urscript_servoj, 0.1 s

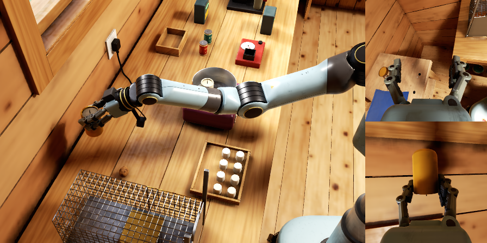R joints 67 22 50 -7 -61 20, 782 -566 162, 69 -47 -55, 57 82 1, 54. L joints 51 16 119 30 -106 158, 597 249 269, 81 -23 -54, -46 -81 -36, 104. Torso joints 379. Camera 908 249 1011, -32 -58 -75, -88 48 0
servoj([1.1738, 0.3914, 0.8713, -0.1152, -1.0595, 0.3521]) # right
rq_move(124) # right
servoj([0.8888, 0.2790, 2.0738, 0.5254, -1.8503, 2.7614]) # left
rq_move(0) # left
set_torso([0.379])

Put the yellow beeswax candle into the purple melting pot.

servoj([1.1798, 0.3859, 0.8359, -0.1240, -1.0429, 0.3523]) # right
rq_move(142) # right
servoj([0.8789, 0.2721, 2.0635, 0.5168, -1.8457, 2.7544]) # left
set_torso([0.402])
